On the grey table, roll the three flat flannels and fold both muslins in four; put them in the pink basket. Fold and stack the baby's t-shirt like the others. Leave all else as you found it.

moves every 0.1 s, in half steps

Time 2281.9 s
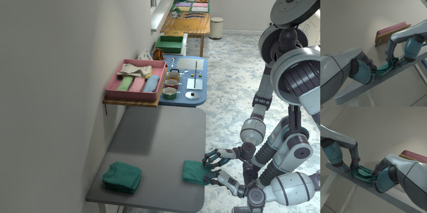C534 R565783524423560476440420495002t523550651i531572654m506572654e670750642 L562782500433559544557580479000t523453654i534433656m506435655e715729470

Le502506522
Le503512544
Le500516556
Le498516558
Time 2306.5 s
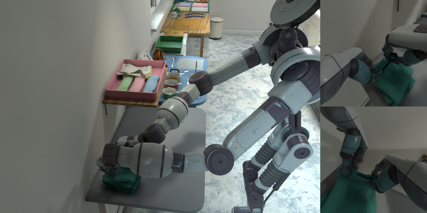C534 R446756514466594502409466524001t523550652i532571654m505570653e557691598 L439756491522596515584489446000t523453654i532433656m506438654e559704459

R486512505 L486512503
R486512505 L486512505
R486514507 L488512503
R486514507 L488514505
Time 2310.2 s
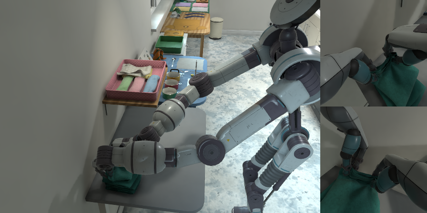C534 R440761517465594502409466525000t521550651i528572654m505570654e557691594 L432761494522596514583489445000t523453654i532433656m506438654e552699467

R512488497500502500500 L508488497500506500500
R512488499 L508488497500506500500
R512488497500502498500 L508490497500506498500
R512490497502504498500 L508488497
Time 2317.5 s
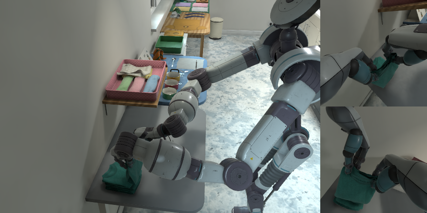C534 R471733504466594504410466529000t521550651i528572654m505570654e555689602 L461733482524596512577489437000t524452654i534433656m506438654e573707441

hold
R500500500
hold
hold
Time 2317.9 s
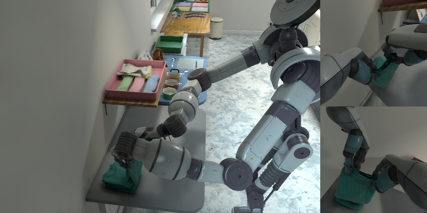C534 R471733504466594504410466529000t521550651i528572654m505570654e555689602 L461733482524596512577489437000t524452654i534433656m506438654e573707441

hold
hold
hold
hold
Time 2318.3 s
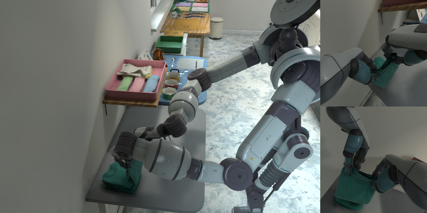C534 R471733504466594504410466529000t521550651i528572654m505570654e555689602 L461733482524596512577489437000t524452654i534433656m506438654e573707441

hold
hold
R500508500 L498508498
R500516500 L498516498
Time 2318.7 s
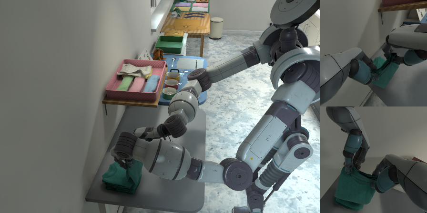C534 R471734504466594504410466529000t521550651i528572654m505570654e556689602 L460734482524596512576489437000t524452654i534433656m506438654e573707441

R498520500 L498520500
R496518500 L496520500
R492518503e500502502 L494518500
R490522505e500502502 L492520503
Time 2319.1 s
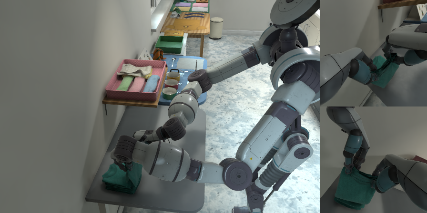C534 R470738504466594504410466528000t521550651i528572654m505570654e556690602 L460738482524596512577489437000t524452654i534433656m506438654e573708442

R488520507e502504502 L488520505
R486518507e504504500 L484518507
R484518507e502504500 L484518507
R485518509e502504500 L485518509
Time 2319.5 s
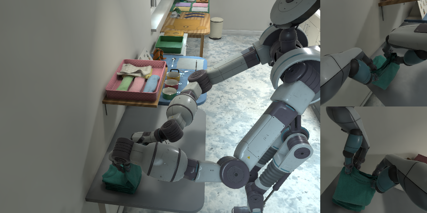C534 R467742505466594504410466529000t521550651i528572654m505570654e556691601 L457742484524596512577489437000t524452654i534433656m506438654e571708445

R485516509e502502502 L482516507500502500500
R483512509 L480512507
R483512509 L482512507
R483514509 L485516509
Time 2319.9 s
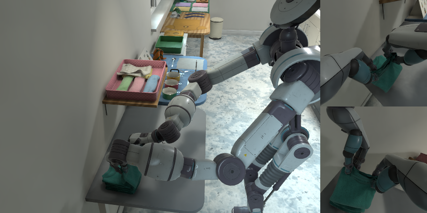C534 R464744507466594504410466529000t521550651i528572654m505570654e557691601 L453745485524596512576489436000t524452654i534433656m506438654e568707448

R483514509498502500500 L481512509500502500500
R483512509 L481512509
R485514509 L483514509
R485512509 L484514507
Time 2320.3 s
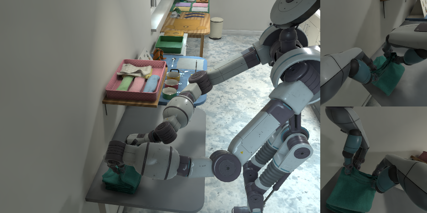C534 R460747509466594504411466530000t521550651i528572654m505570654e557692601 L449747487525596512575489435000t524452654i534433656m506438654e565706452

R486512507 L484512507500502502500
R484514507 L484514507
R484514507 L484516507
R486514507 L484514507
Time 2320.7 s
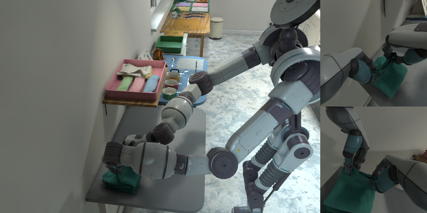C534 R457750510466594504411466530000t521550651i528572654m505570654e558692600 L446750489524596512575489435000t524452654i534433656m506438654e562705455

R487514509e498496498 L484514507
R486514507e498496496 L487514509498502500500
R485512509e498498496 L487514509
R486514507 L486514507
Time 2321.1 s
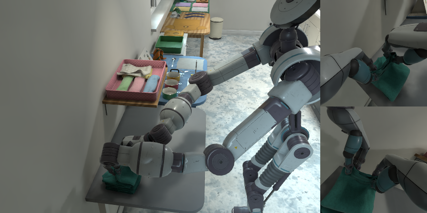C534 R454753512466594504411466530000t521550651i528572654m505570654e557692599 L443753490525596511574489434000t524452654i534433656m506438654e559703458

L490508503
hold
hold
hold
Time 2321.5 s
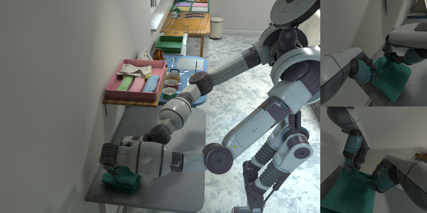C534 R453753512466594504411466530000t521550651i528572654m505570654e557692599 L442754490524596511574489434000t524452654i534433656m506438654e558703459

hold
hold
R494506504 L494506502
R488512505 L488512505
R486516507 L484516507
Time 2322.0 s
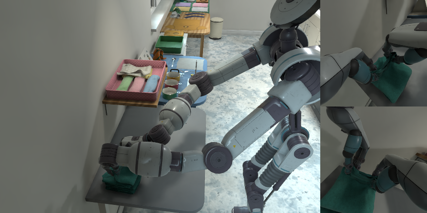C534 R452755512466594504411466530000t521550651i528572654m505570654e558692598 L441755491524596511574489434000t524452654i534433656m506438654e557702460

R486516507 L484516507
R486514507 L486514505
R488514505 L486514505
R488514507502502500500 L488514505500502500500
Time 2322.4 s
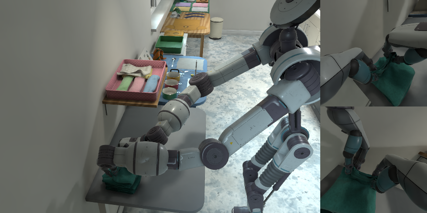C534 R449758513466594504411466530000t521550651i528572654m505570654e558693597 L438758492524596511575489434000t524452654i534433656m506438654e554700464

R488514507 L488512507
R488512505 L488512505
R490514505 L488514505500502500500
R490514505 L490514505
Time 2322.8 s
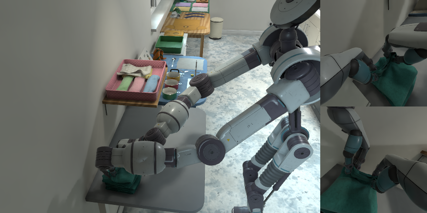C534 R447760514466594505411466530000t521550651i528572654m505570654e558693594 L436761493525596511574489433000t524452654i534433656m506438654e551698468

R490514505 L490514507500502502500
R490514505 L492516505
R492516507 L490516505
R490516507 L490516503
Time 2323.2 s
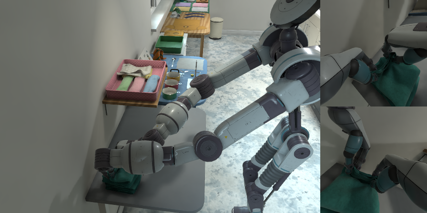C534 R445763515466594505411466530000t521550651i528572654m505570654e559694593 L434764494524596511573489433000t524452654i534433656m506438654e548695471

R492516507 L492516505
R494512504 L496512504
hold
hold
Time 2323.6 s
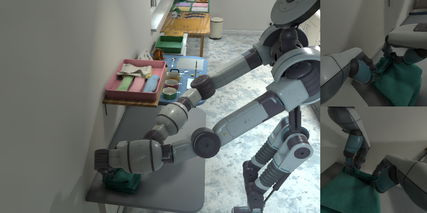C534 R444765516466594505411466530000t521550651i528572654m505570654e560694591 L433765495524596511573489433000t524452654i534432656m506438654e547693473

hold
hold
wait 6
L498506500i495523490
R498504500500500502500t503519492i501485494m501494497 L496506500502500502500t500473489i496517493m500505497
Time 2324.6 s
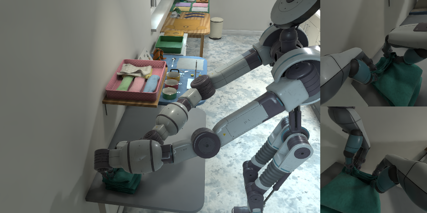C534 R445765516466594505411466530000t521550651i528572654m505570654e559694592 L433765495524596511573489433000t524452654i534432656m506438654e547694473

R496502502t501504498i501495498m501500499 L496504502504498504500t499491495i497504496m500495499
Rt500493501i501502500m501505500 L496504502506498506500t498505498i498493499m500488500
R494500502t500491502i500503501m500505501 L494504502507498508500t498508499i498493499m500487501
R494500500t499491502 L494502502507498508500t498503500i498499500m500495501
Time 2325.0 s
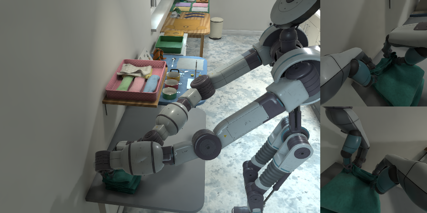C534 R444765516465594505411465530008t522546652i530574654m506574654e559695592 L432765496521597514574494433009t523456652i531426654m506427654e548696472

R494500500t499489502i500505501m500504501 L496502502507498508500t498504501i498499500m500498501
R494500500500500502500i500502500m500501500 L496500502507498508500t498505501i499497500m500496501
R494500500t500488501i500504499m500504499e496494496 L496500502509498507500t498509500i500493500m500493500
R494502500t500491501i500500499m500501499e496494496 L496502502509498509500t498504500i501499500m500499500
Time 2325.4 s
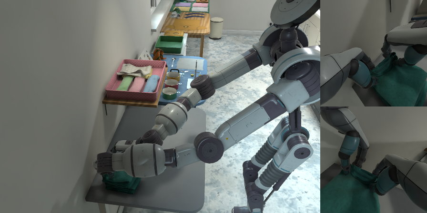C534 R443764517464593505411465530018t522539653i529578655m506578654e559694591 L431765496516597519575501434019t522462653i529423654m506422655e550699471

R494502500500500502500t499489501i500503500m500504500e498496496 L496502502509498509500t498505500i500498500m500498500
R496504500t499491501 L496500502507496508500t498505500i500498500m500498500
R496502500t499487500i500506500m500506500 L496500500507496508500t498508500i500494500m500494500
R496502500t500490501i500502500m500502500 L496502502507498508500t498504500i500498500m500498500
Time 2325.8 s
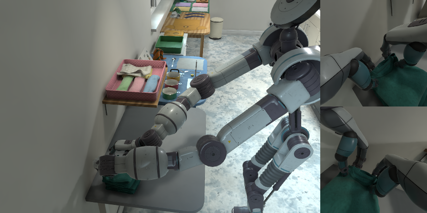C534 R441764517463593505412464530029t521533653i530582655m506582654e559693591 L430765497510597524576508436028t521468653i530419654m506419655e553702469

R496502500t500488501i500504500m500504500 L496502500507498508500t499505500i500496500m500496500
R496502500502500502500t500489501i500503500 L496500500507498508500m500498500
R496502498t500486500i500506500m500506500 L498500500507498508500t499506500i500494500m500495500
R496502498t499490500i500503500m500502500 L496498502507498508500t498504500i500497500m500498500
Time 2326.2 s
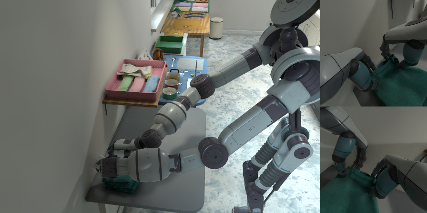C534 R440763518463593506412463530040t522526653i530587654m506587654e559692591 L429764498505596528577515437038t521473653i530415654m506415655e555705469

R496500498t499488500i500504500m500504500 L496496502507498508500t498506500i500495500m500495500
R496496500i500503500m500503500 L496494502505498508500t499504500i500498500m500497500
R498492500t499488500i500505500m500506500 L496490502t499506500i500495500m500495500
R498486500m500504500 L496484502502500502500t499506499i500495500m500495499
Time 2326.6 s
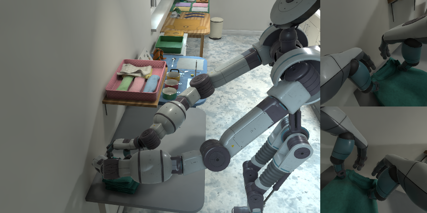C534 R439762518463593506412463530054t521518653i530592655m506592654e558692591 L429763498500595531577519439048t521478653i530410654m506410655e557707468

R502476498 L500476500
R504468498t500498501 L504470498t501500500m500498500
R508466495t501505501 L508468497t501497501
R512468495t501509500 L512468497t501496501
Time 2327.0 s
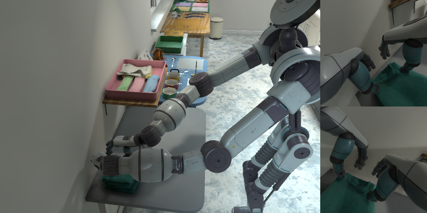C534 R440756518463593506412463530060t521513653i530594655m506594654e557690594 L429757498500595531577520439055t521481653i530406655m506406654e558707466

R514472495t501508500e491490519 L516470495
R516472495t500505500e491490519 L516472495e516508475
R518474493e495492516 L518474495
R522476493 L522478493
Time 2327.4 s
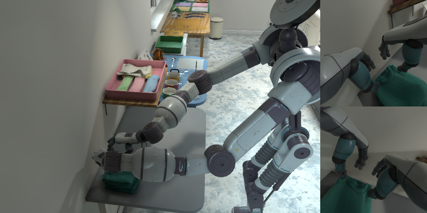C534 R443750516462593506412463530052t521521653i530594655m506594654e556689597 L432751497500595531577520439052t521478653i530406655m506406654e562709461

R524482492 L526480492
R526482492 L524480492
R524480492 L523480490
R522482493 L522482493
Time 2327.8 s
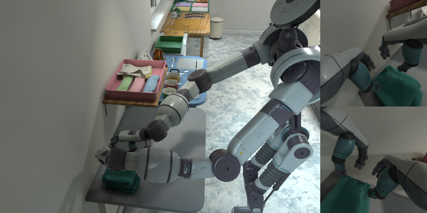C534 R448746515462593506412463530052t521522653i530594655m506594654e556689600 L437746495500595531577520439052t521478653i530406655m506406654e566712457

R514490495 L516490497
L506498500
hold
hold
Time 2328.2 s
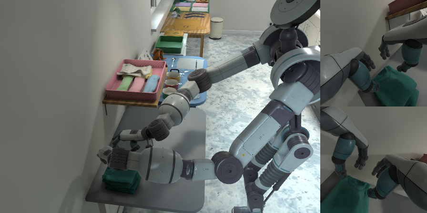C534 R450744514463593506412463530052t521522653i530594655m506594654e556689601 L439745495500595531577520439052t521478653i530406655m506406654e568712456

hold
R502500500
hold
L502500500
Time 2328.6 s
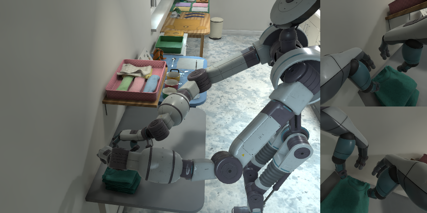C534 R450744514463593506412463530052t521522653i530594655m506594654e555689601 L439745495500595531577520439052t521478653i530406655m506406654e568712456

hold
hold
hold
R528494500500498500500t500498500i500502500m500502500e500502524 L525492488500498502500t500502500i500498500m500498500
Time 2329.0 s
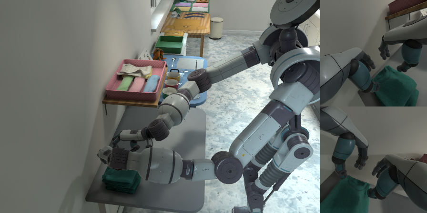C534 R450744514463593506412463530052t521522653i530594655m506594654e555689601 L439745495500595532577520439052t521478653i530406655m506406654e568712456

R556488500500494500500t500495500i500506500m500505500e501506546 L551484476500496502500t500505500i500494500m500494500
R574484501500492500500t500491500i500509500m500508500e504510556 L568482467498496504500t500508500i500492500m500491500
R574482499500490500500t500490500i500510500m500510500e507510550 L568478469500496504500t500510500i500490500m500490500
R572486501500490500500t500489500i500510500m500511500e507510546 L566484469500496502500t500511500i500490500m500490500
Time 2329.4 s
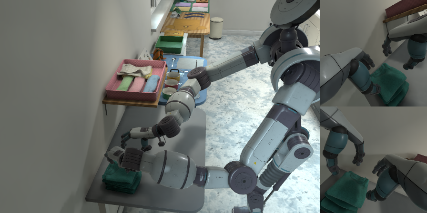C534 R465741514462592503411462524072t521512653i530605655m506605654e556691611 L452741489496595531578522441072t521488653i530395655m506395654e580718447

R570490501500492500500t500489500i500511500m500511500e507508544 L562486472500496502500t500511500i500489500m500490500
R569492505500492498500t500489500i500511500m500511500 L562488474500496502500t500511500i500489500m500489500
R569490505500492498500t500489500i500511500m500511500 L562486476500496502500t501511500i500489500m500489500
R569492511500492498500t500489500i500510500m500510500 L563488478500496502500t501511500i500490500m500489500
